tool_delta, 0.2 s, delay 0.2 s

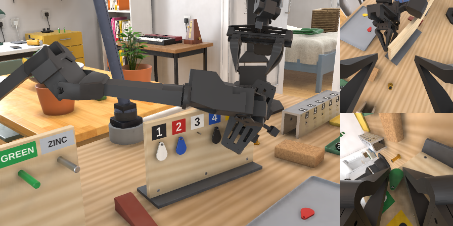R 177 298 781, 28 52 81, -53 78 -33, 23. L 182 186 856, -29 76 -58, -92 -7 38, 66. Camera 402, -1 32 95, 100 3 0

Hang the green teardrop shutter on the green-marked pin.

R498500501500500499490 L500500500500500500500
